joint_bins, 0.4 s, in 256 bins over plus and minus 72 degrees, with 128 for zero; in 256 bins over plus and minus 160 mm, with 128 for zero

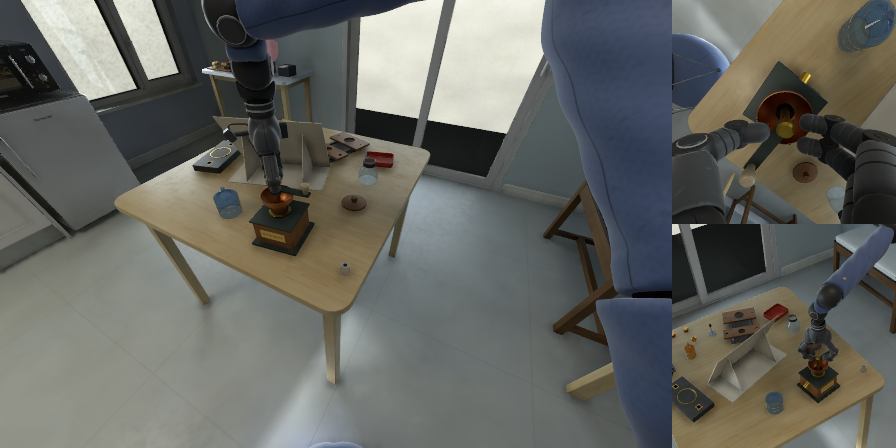R joints 122 7 -107 98 -73 29 167, 697 141 186, 0 0 -100, 97 23 0, 33, tips 0 -28 158, 15 27 160, -15 27 160. Torso joints 452. Base. Camera 139 -4 553, 74 -2 -68, -3 -100 0

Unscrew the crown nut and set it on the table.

128 128 128 128 128 127 128 38 128 131 128 128 123 128 128 123 128 128 128 128 128
